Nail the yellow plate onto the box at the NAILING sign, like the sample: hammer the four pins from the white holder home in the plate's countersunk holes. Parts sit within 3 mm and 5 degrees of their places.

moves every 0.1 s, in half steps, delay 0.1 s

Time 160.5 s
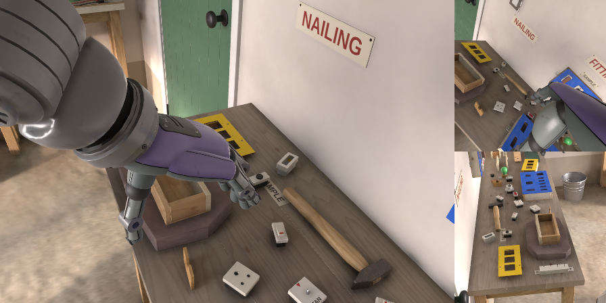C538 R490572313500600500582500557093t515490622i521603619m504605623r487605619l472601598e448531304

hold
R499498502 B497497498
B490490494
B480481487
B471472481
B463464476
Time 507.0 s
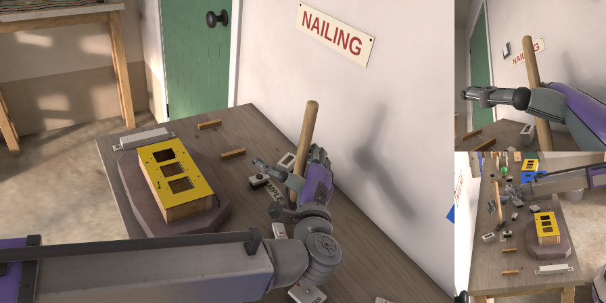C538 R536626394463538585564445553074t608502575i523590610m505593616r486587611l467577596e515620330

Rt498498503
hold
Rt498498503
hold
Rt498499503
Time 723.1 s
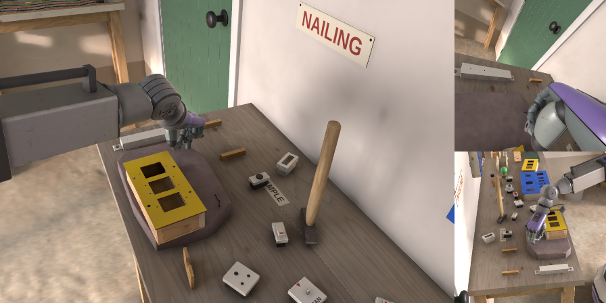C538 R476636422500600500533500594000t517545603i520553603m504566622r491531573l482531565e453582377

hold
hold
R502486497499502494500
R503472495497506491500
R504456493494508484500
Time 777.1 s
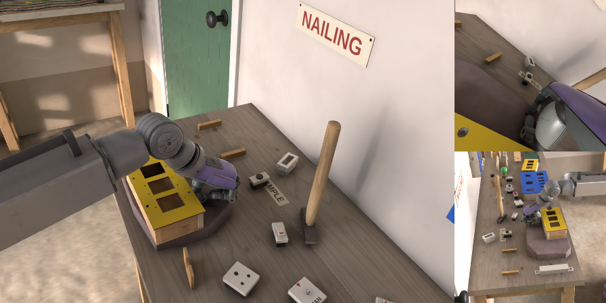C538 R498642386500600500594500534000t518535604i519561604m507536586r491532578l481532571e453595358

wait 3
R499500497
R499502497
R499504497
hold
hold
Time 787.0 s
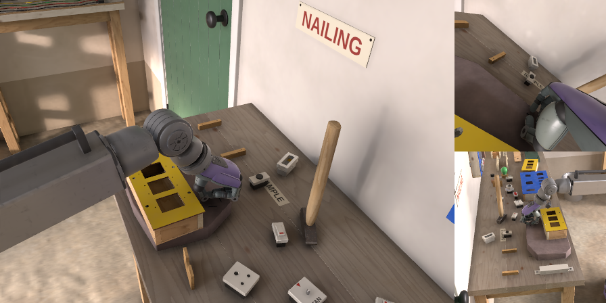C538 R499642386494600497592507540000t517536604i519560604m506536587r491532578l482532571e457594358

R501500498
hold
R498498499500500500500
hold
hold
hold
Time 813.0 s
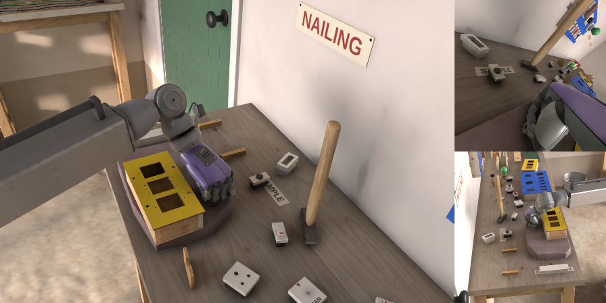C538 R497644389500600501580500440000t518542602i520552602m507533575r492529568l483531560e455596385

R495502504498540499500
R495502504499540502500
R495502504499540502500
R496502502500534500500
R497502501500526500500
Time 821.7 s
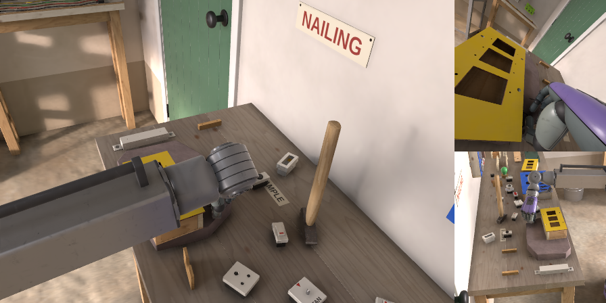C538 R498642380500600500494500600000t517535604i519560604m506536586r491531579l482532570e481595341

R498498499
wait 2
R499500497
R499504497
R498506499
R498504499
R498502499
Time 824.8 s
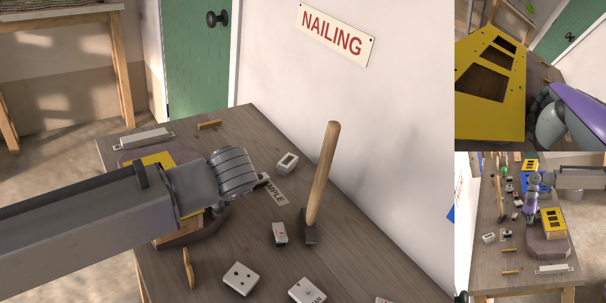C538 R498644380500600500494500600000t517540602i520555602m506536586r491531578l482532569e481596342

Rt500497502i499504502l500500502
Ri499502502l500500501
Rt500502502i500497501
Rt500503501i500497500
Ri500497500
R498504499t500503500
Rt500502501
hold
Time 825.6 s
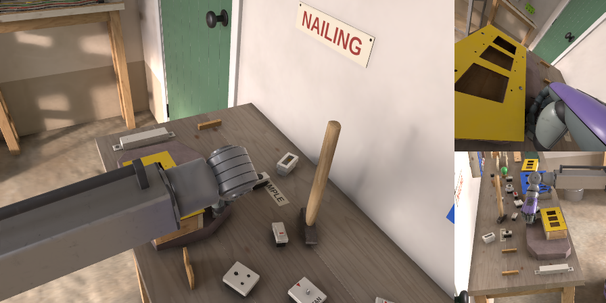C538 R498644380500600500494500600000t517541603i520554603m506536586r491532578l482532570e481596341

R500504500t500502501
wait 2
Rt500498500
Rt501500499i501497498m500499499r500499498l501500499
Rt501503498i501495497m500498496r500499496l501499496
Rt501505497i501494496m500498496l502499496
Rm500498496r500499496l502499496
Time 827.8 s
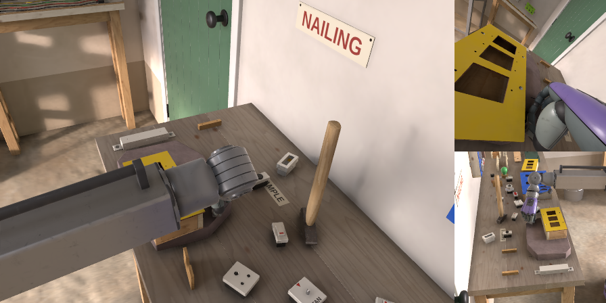C538 R498644380500600500494500600000t517542603i520552602m507533577r492529569l483531561e481596342

R498484499r500500499
R498482499t501503499
R499486497
R499490497t501504498i501497498m500500499
Ri501496497m500500498r500500497l501500500
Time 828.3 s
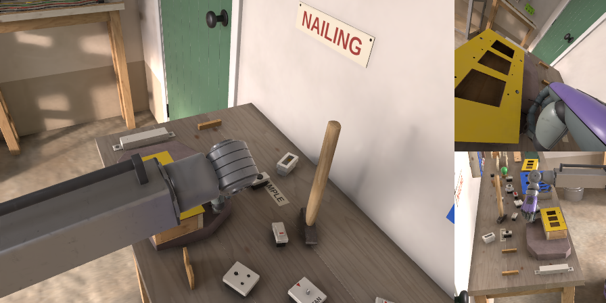C538 R498641380500600500494500600000t517541603i520552602m507533577r492529569l483531561e481594342

Rt501505497i501495497m500500497r500500496l501500499
Rt501506497m500499496l501500498
Rm500499496r500500496l501500498
Rm500500496r500500496l501500498
Rt501501499i500499499m500500497r499500496l500500498
Ri500500499m500500501r499500499l500500501
Rm500500504r499500502l500500504
Rm500501506r500501503l501500505
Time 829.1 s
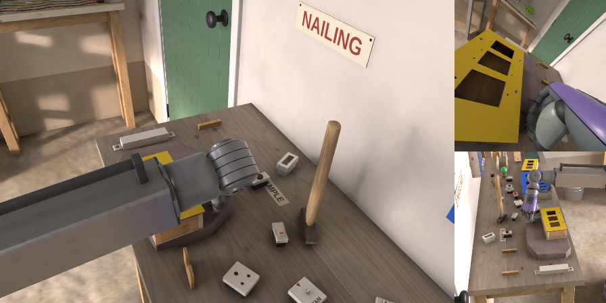C538 R498641380500600500494500600000t517541604i520552602m507533571r492529564l483531557e481593342

Rt500501499r500501503l501501505
R498496499i501500500m500501503r500500502l501500502
R498492499t500498500i500503501m500501505r499500503l500500504
R498488499t500495501i499507503m500501506r499500505l500500505
R499486497t500494502i498508502m499503508r500500505l499502508
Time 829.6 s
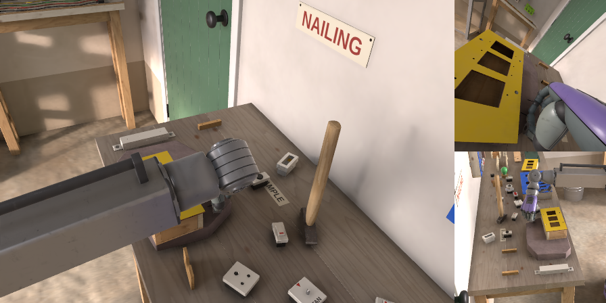C538 R498640380500600500494500600000t517540603i520553602m507534578r492530570l483531562e481593342

R499490497t500496501m499502507r500501504
Rm500501503r500501503
Rm500501502
Rr500501501
Rl501500501
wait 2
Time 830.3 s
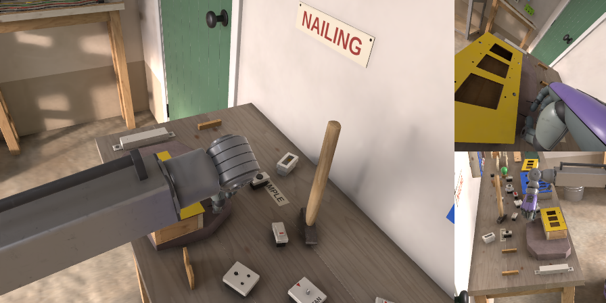C538 R498639380500600500494500600000t517535604i519561604m506537587r492532578l482532570e481592342

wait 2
Re499498502
R498498499
Re499498502
Re500500500
Re500496500
Re500496500
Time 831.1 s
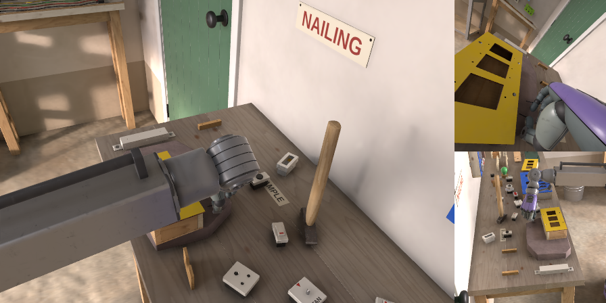C538 R498639380500600500494500600000t517535604i519561604m506537587r492532578l482532570e481591342

R499498497e502496501
R499500497e500496500
Re500496500
Re499494502
Re499496502
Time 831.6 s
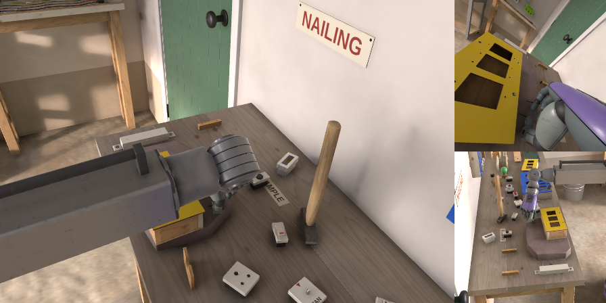C538 R498639380500600500494500600000t517535604i519561604m506537587r492532578l482532570e481590342

Re499494502
Re499494502
Re499492502
Re499494502
Re499494502
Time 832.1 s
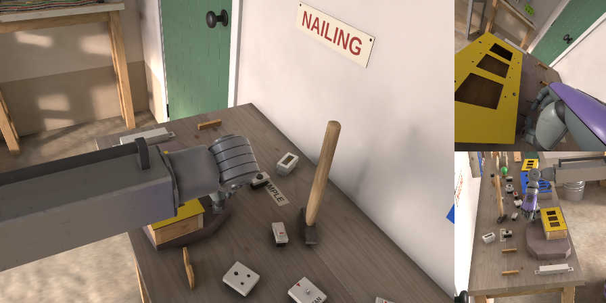C538 R498639380500600500494500600000t517535604i519561604m506537587r492532578l482532570e481589342

Re499492502
Re499492502
Re499492502
Re499492502
Re499494502
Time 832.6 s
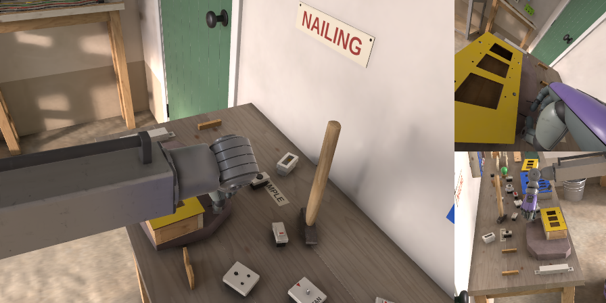C538 R498639380500600500494500600000t517535604i519561604m506537587r492532578l482532570e481587342

R498496499e499494502
Re501494503
Re501494503
Re502494501
hold
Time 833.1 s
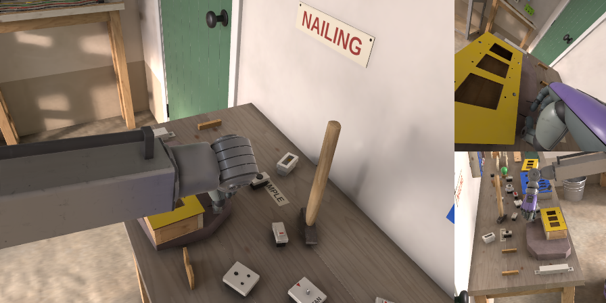C538 R498639380500600500494500600000t517535604i519561604m506537587r492532578l482532570e481586342

R499496497e501496503
Re502496501
hold
hold
hold
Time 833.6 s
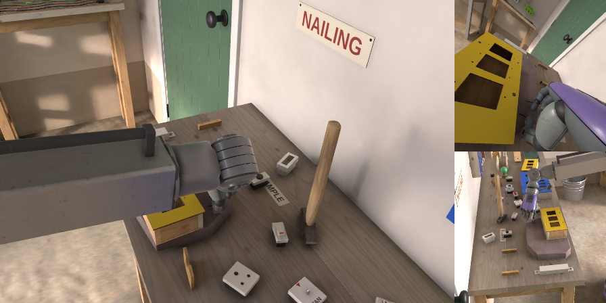C538 R498639380500600500494500600000t517535604i519561604m506537587r492532578l482532570e481585342

hold
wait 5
R498500499500496500500
R497504501500490500500
R497508501500482500500
R496512502500478500500
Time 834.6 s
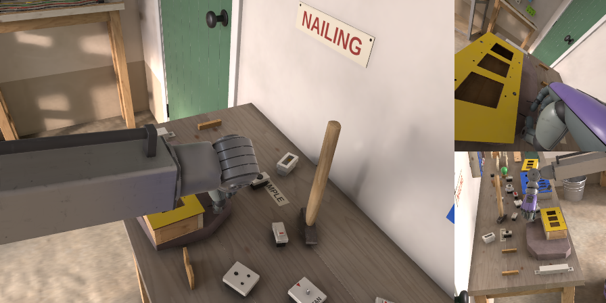C538 R498639380500600500491500600000t517535604i519561604m506537587r492532578l482532570e482586342

R497510501500480500500
R497508501500484500500
hold
hold
hold
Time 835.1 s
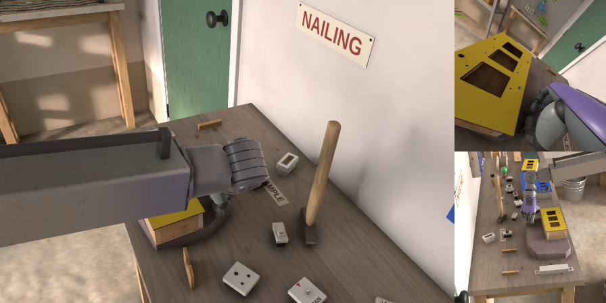C538 R498642381500600500476500597000t517535604i519561604m506537587r492532578l482532570e485588344

R498500499
R498504499
R498506499
R499504497
hold
Rt500501499
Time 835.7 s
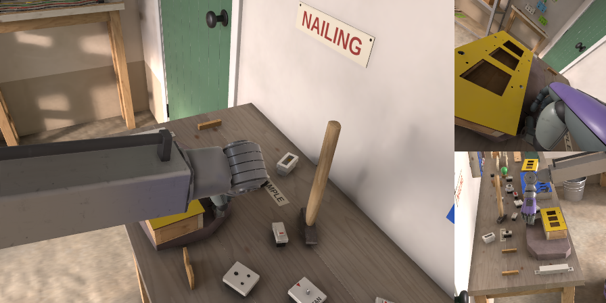C538 R498643381500600500477500597000t517535604i519561604m506537587r492532578l482532570e485589344

Rt500503498i500497499m500499498r500499498l500500499
Rt501505497i501495498m500498496r500499496l501499496
R498498499t501505498m500498496l502499496
R498500499t500498501i500501501m500501502r500500501l500501502
R498502499l500501502
hold
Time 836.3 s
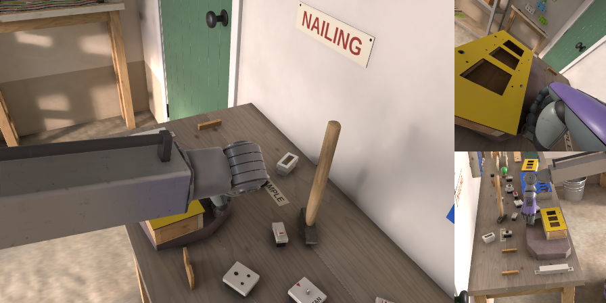C538 R498644381500600500477500597000t518539602i519557602m506535583r492531575l483531567e485589344

R499502497t500498501i499503502l500500502
R498504499
Rt500498502i499504503
R498502499
Rt500497502i499505503
Rt500497502
Rt500497502i498505503
Ri498506504
Rt500498503
hold
Rt500499501i499501502
Rt500501499i500499500
R501504498t501505497i501495498m500499497r500500497l501500498
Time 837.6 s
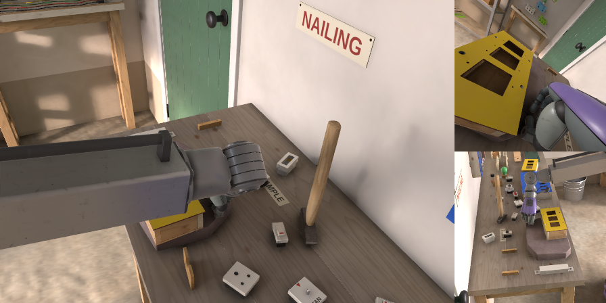C538 R498643381500600500477500597000t517536604i519559604m506537587r492531578l482532570e485589344

Rt501510495i501492495m500498496r500499496l502499496
R499502497i501492496m500498496r500499496
Rt501505498i501496498m500498496r500499496l502499496
Rt500501501i500499501m500498496r500499496l502499496
R498500499t499496503i499503503m500499496r500499496l501499496
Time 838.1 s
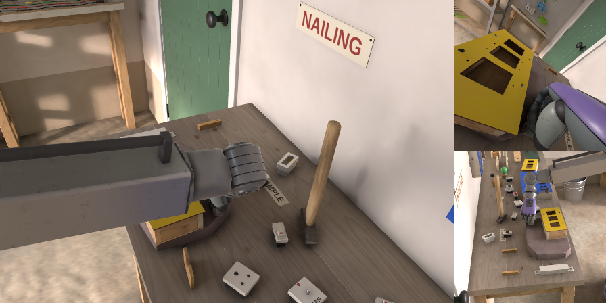C538 R498644381500600500477500597000t518542601i520554601m507534582r492530574l483531565e485590344

R499502497t500496502i499504502l500501499
Rm500501501r499501500l499502503
Rm500501504r499501503l499502505
Rm500502505r500501503l500501505
Rm500501504r500501503l500501504
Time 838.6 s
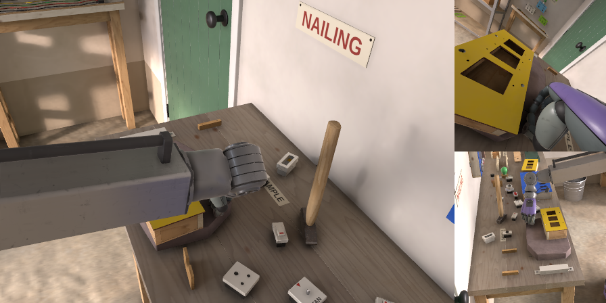C538 R498644381500600500477500597000t518541602i520555601m507534581r491530574l482531566e486590344

hold
R498502499
hold
Rt500502501i500498501
Rt501504499i501496499m500499497r500499496l501499498
R498504499t501506498i501495498m500498496l501499496
Rm500498496r500499496
Rm500499496r500499496l502500496
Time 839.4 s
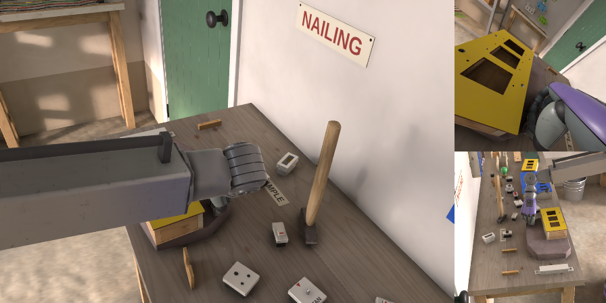C538 R498644381500600500477500597000t518542601i520553601m507534581r492530574l483531565e485590344

Rm500499496r500499496l501500496
Rm500499496r500499496l501500496
Rm500499496r500499496l501500496
Rm500499496r500499496l500500497
Rm500499496r500499496l500500497
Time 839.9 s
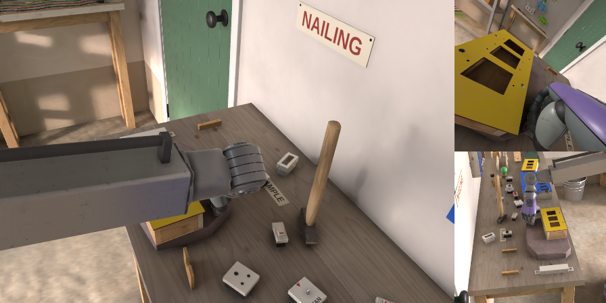C538 R498644381500600500477500597000t518543601i520553601m507532576r492529569l484531559e485590344

Rm500500496r500500496
hold
R498504499m500501498r500500497
Rm500501498
hold
hold
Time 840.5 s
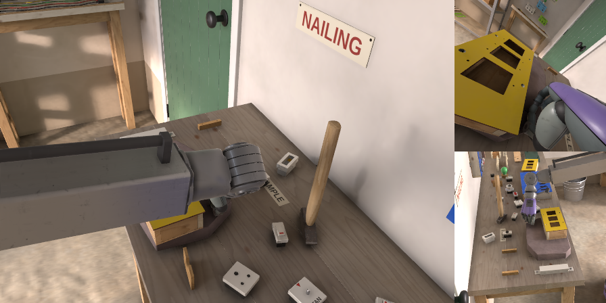C538 R498644381500600500477500597000t518543601i520553601m507533570r492528564l483531556e485590344

R498496499
R500494500
R500490500t501504499
R499486497i501496498
R498482496
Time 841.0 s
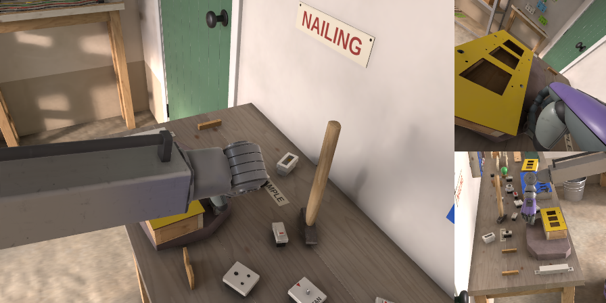C538 R498643381500600500477500597000t518543602i520553601m507533570r492528564l483531556e486589344

R499484497
hold
Rt501505498
hold
hold
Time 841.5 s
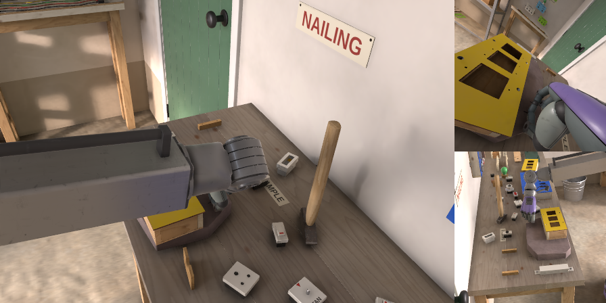C538 R498641381500600500477500597000t518543602i521553602m507533570r492528564l483531556e485587344

hold
Rr500501498
hold
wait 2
R498494499
R498490499t500503498i500497498m500500502r499500501l500500502
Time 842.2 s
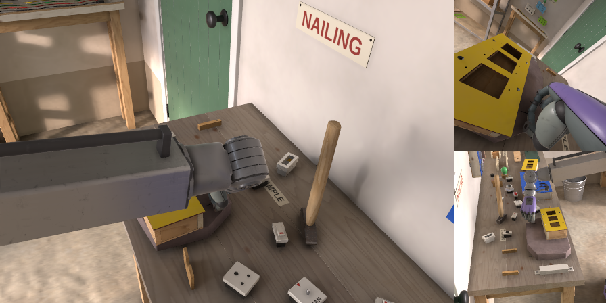C538 R498641381500600500477500597000t518543603i521553602m507533570r492529564l483531556e485587344

Rt500497501i499501500m500501508r499501505l501499506
R499494497t500493502i499506502m500501513r499500509l500500508
Rt500492503i499507502m500503511r499502511l499501512
Rt500494501i499506501m499503509
Ri499503501m499502505
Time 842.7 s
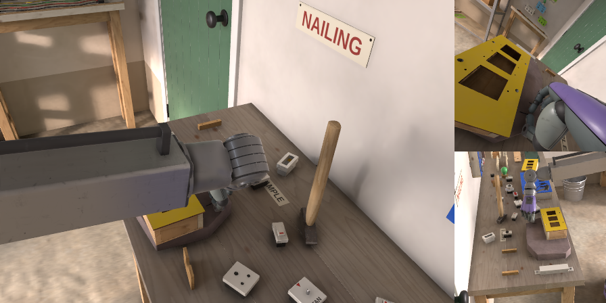C538 R498640381500600500477500597000t518538604i520558604m507534581r491529573l482531564e486586344

Rt500500499i499500500r500501502
Rl501501502
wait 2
R498500499498494499500
R497500501495488497500
R496502502491480496500
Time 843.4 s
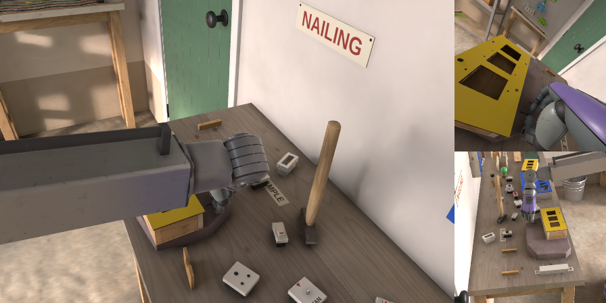C538 R498640381500600500475500597000t518535604i519560604m506536586r491532579l482532570e486586344

R495504504489474495500
R494506506489470495500
R494504506489470495500
R495502504491476496500
R496502502492484497500
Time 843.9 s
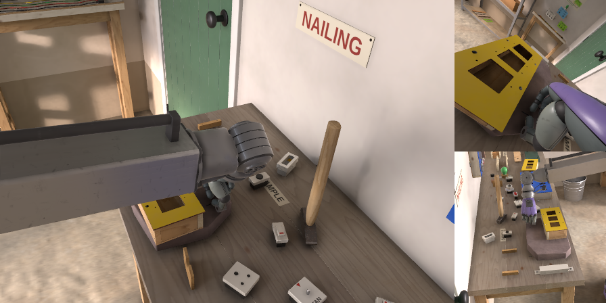C538 R497642382505600491456510589000t518535604i519560604m506536586r491532579l482532570e488585352

R497500501496492499500
R498498499498496499500
hold
R499498497
hold
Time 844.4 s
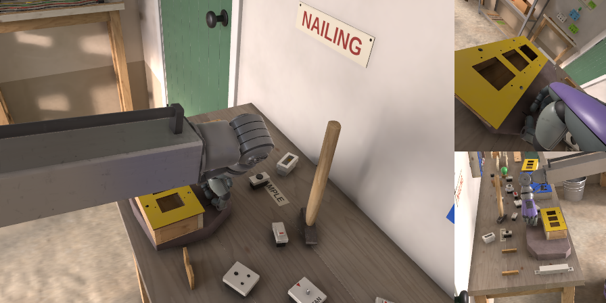C538 R497642383507599488449514585000t518535604i519560604m506536586r491532579l482532570e489585355

hold
R499500497
R499504497
R499506497
R498506499
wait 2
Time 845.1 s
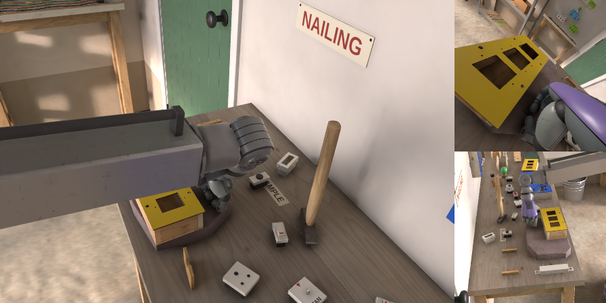C538 R497643383507599488449514585000t518535604i519559603m506536586r491532579l482532570e489586355

Ri500502502
hold
Ri499502503
hold
Ri499503503
Ri499503503
hold
Ri499504503
R499500497
Ri499504503
R499502497
Ri499504503
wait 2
Rt500501500i500501501
R499502497t500503499i500497499m500500499r500499498l500500499
Rt501506497i501494497m501499496r500499496l501499497
Rt501508496i502492496m501498496l501499496
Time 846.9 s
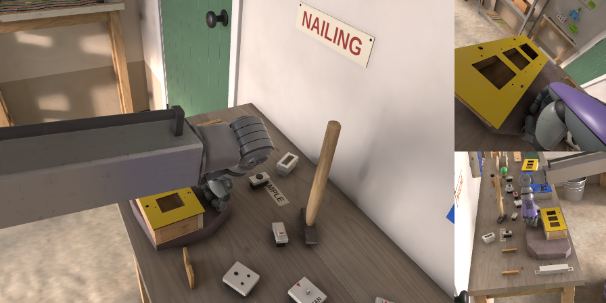C538 R497643383507599488449513585000t518537604i519559604m506536586r491532578l482532570e489586355

Ri501494497m500498496r500499496l502499496
Rt499497502i499504502m500501503r500500502l500501502
R499500497m499502505l500501502
Rm500501503l500500504
R499502497m500501502l500501502
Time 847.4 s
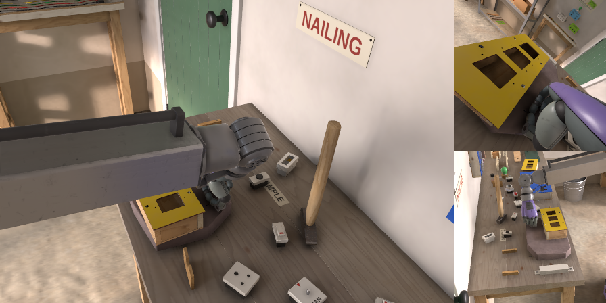C538 R497644383507599488449514585000t518540603i519555602m506535585r491531577l482532568e489586355

Ri499503503l500501502
R498502499
Rt500500501i499504504l500500502
hold
Ri499505504l500500501
Ri499506504
Rt500501500i499501502
Rt500505500i500497500
hold
R499502497
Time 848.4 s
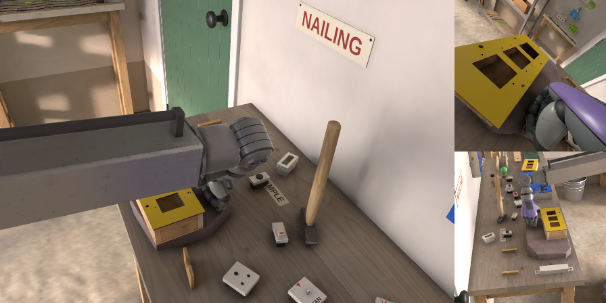C538 R497644383507599488449514585000t517541604i520554602m507536587r491531579l482532570e489587355

hold
hold
Rt501497500
Rt501500499i501497499m500500499r500500498l500500499
R498500499t501503497i501495497m500498496r500499496l501499497
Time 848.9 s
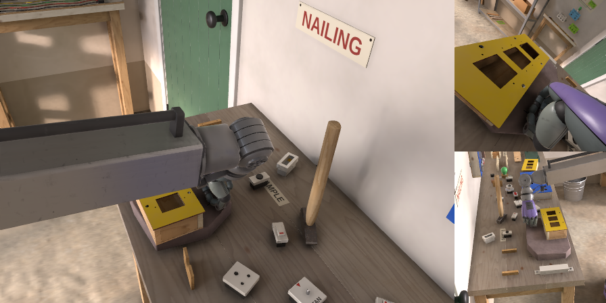C538 R497644383507599488449514585000t517541603i520553602m507536587r491531579l482532570e489587355

R499500497t501505497i501495497l502499496
R499500497t501506497i501495497m500498496r500499496l502500496
Rt501505498m500498496r500499496l502500496
R499502497m500498496r500499496l501499496
Rm500499496r500499496l501499496
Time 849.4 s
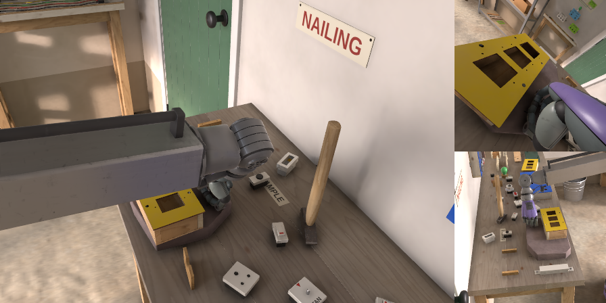C538 R497644382507599488449514585000t518542602i521551601m507533581r491530574l484531564e489587355

Rt500505498m500499496r500499496l500499496
Rm500499496r500499496
Rm500499496r500499496l500500498
Rt500504498m500499496r500499496l500501498
Rm500500497r500500496
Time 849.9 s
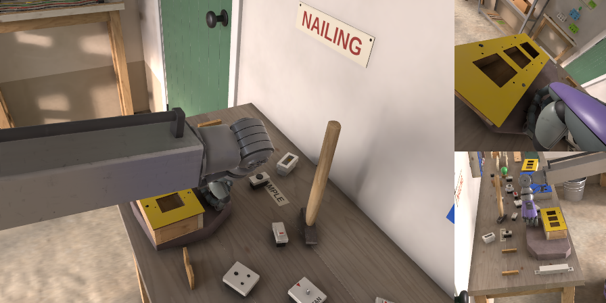C538 R497644382507599488449514585000t518542602i522551601m507532575r492528568l483530559e489587355

Rt500505498
Rm500501498r500500497
Rm500501498r500500497
Rm500501498l501500500
hold
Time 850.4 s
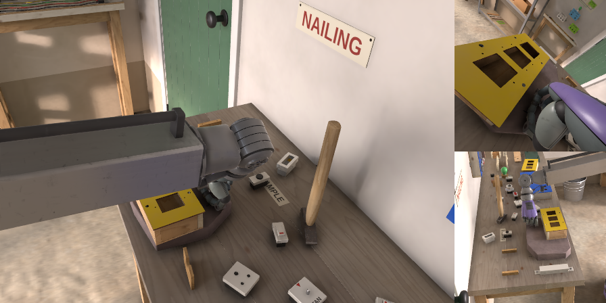C538 R497644382507599488449514585000t518542602i522551601m507532571r492528565l483531557e489587355

Rr500501498
hold
R498498499t500503499i499497498m500500501l500500502
Rt500502500i499498499m500500503r500501500l500500503
Rm500500504r500501501l500500504
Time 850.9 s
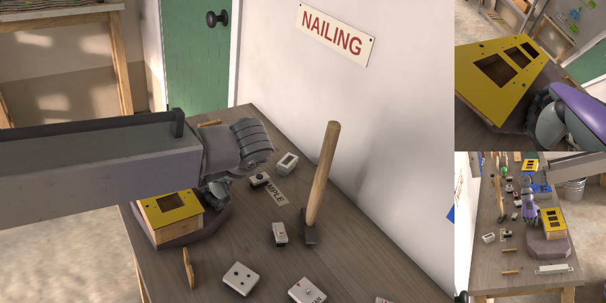C538 R497644382507599488449514585000t517542602i521551602m507533571r492529565l483531557e489587355

R499498497t501502499m500500504r500501502l500500504
Rm500501503l501500504
Rm500501502r499500501
hold
hold
R498494499
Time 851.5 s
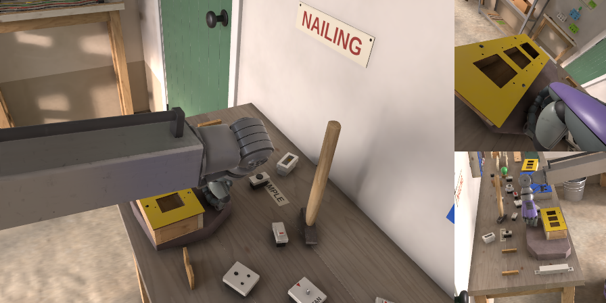C538 R497644382507599488449514585000t517542602i520552602m507533576r492530569l483531561e489587355

R498490499
R498488499
R499488497
hold
hold
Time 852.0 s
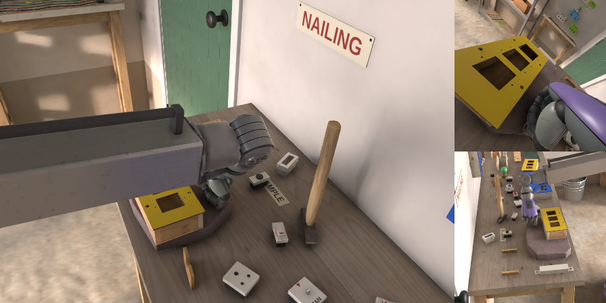C538 R497642383507599488449514585000t518542602i520552602m507533576r492530569l483531561e489585355

hold
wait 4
R498490499m500500502r499500500l500501502
R498484499m500500503r500500501l500501503
R498480499
R499482497r500500501
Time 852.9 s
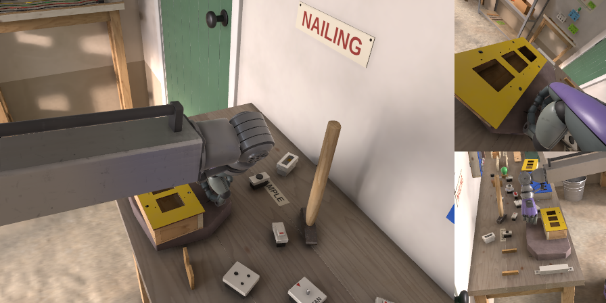C538 R497640383507599488449514585000t518542602i520552602m507533577r491530570l482531562e489584355

R499486497m500501501l501500502
hold
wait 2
Rm499499503
Rm499503506
Rm499503506
